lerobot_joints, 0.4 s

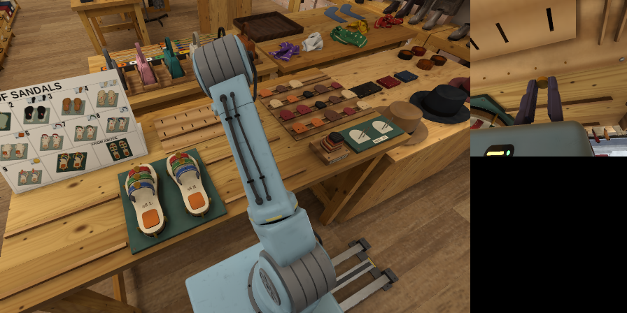R joints -3 47 -26 86 -139 -61 -15, 629 -133 42, 1 0 -100, 0 -100 0, 17. Torso joints 514. Base. Camera 10 152 625, 58 -28 -77, -43 -90 0
{"j1.pos": -2.6, "j2.pos": 47.3, "j3.pos": -26.4, "j4.pos": 85.9, "j5.pos": -138.8, "j6.pos": -61.2, "j7.pos": -15.3, "grip.pos": 24, "t1.pos": 514.4, "forward.pos": 0.0, "left.pos": 0.0, "turn_left.pos": 0.0}

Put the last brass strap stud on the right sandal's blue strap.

{"j1.pos": -13.5, "j2.pos": 37.4, "j3.pos": -29.1, "j4.pos": 102.0, "j5.pos": -141.3, "j6.pos": -54.5, "j7.pos": -13.1, "grip.pos": 0, "t1.pos": 514.4, "forward.pos": 0.0, "left.pos": -0.1, "turn_left.pos": 0.0}
